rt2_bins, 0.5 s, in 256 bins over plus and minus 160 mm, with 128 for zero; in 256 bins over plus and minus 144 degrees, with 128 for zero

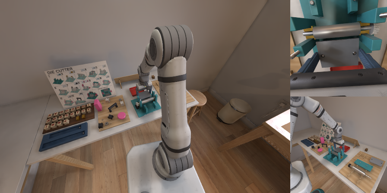R 533 39 73, -1 0 -100, -24 97 0, 99. Base. Camera 0 135 657, 65 -13 -75, -19 -98 0

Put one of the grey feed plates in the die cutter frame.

0 128 128 129 128 128 128 0 128 128 128
